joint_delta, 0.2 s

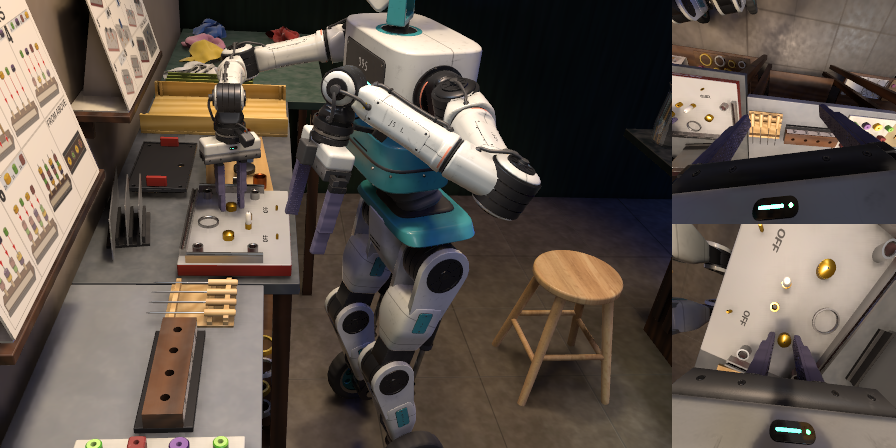R joints 75 20 -82 96 77 -94 161, 435 -44 52, 0 0 -100, 100 6 0, 34. L joints 71 77 -49 123 90 -103 44, 397 350 212, 21 0 -98, 0 100 0, 128. Torso joints 394. Base. Camera 746 1279 806, -35 -79 -51, -93 37 7

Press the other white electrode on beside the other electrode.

R523515524522526469506500 L500499500500500499501500 B500500500
